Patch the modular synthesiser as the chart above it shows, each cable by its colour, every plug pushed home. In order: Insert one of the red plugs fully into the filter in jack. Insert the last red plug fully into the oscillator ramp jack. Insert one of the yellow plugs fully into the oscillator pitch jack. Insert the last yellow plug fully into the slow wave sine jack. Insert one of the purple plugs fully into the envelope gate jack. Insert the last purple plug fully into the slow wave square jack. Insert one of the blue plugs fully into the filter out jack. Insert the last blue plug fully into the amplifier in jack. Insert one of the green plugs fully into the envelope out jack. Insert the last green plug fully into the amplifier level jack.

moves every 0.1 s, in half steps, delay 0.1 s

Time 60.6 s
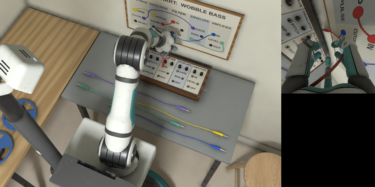C562 R519832499536582545593469482042t500471647i527491647m517523647r483524647l472491647e477709400

hold
hold
hold
Rl499500501
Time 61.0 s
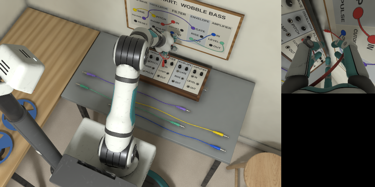C562 R519832499536582545593469482042t500471647i527491647m517523647r483524647l473491646e477709400

hold
hold
hold
hold
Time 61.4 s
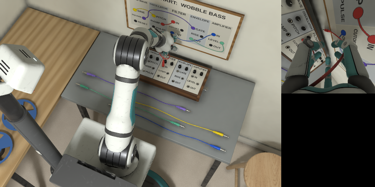C562 R519832499536582545593469482042t500471647i527491647m517523647r483524647l472491647e477709400

hold
Rl501500500
hold
hold
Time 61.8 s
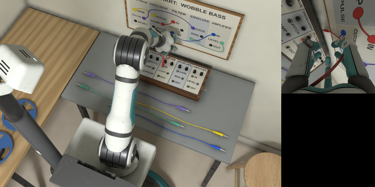C562 R519832499536582545593469482042t500471647i527491647m517523647r483524647l472491647e477709400

hold
hold
hold
hold
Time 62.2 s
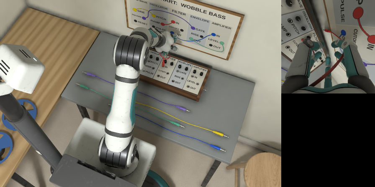C562 R519832499536582545593469482042t500471647i527491647m517523647r483524647l473491647e477709400

hold
hold
hold
hold
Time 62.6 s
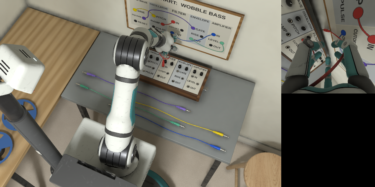C562 R519832499536582545593469482042t500471647i527491647m517523647r483524647l473491647e477709400

hold
hold
hold
hold
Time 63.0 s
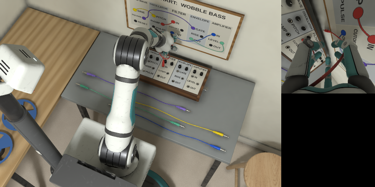C562 R519832499536582545593469482042t500471647i527491647m517523647r483524647l473491647e477709400

hold
hold
hold
R503488488493500494500
